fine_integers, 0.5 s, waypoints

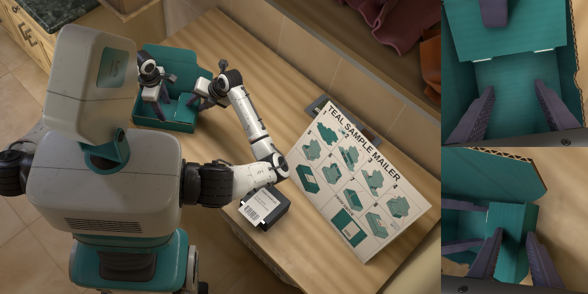R 514 -147 67, 21 46 -86, -9 -87 -49, 38. L 524 -34 17, -2 -17 -99, -99 12 0, 63. Base. Camera -417 -262 1430, 49 1 -87, 6 -100 2
51432,-14742,6748,-26273,1956,-2462,3779,52353,-3387,1657,19963,-22515,1747,6348,0,0,0

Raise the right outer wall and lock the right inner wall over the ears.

53385,-14448,4997,-29866,1874,-1864,3755,52343,-3370,783,20043,-22423,1768,6351,0,-9,-4
